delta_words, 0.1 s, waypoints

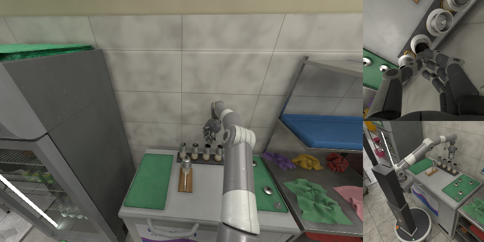R 227 675 812, -5 100 7, -51 -9 86, 7, tips 0 -14 176, 30 8 177, 0 16 179, -30 8 177. Base. Camera 901, 0 54 84, 100 0 0

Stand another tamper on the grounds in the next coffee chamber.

R left 2 down 1 near 1 tipaway 0 close 7t500505498i500501501m500494498r500501501 B500500499
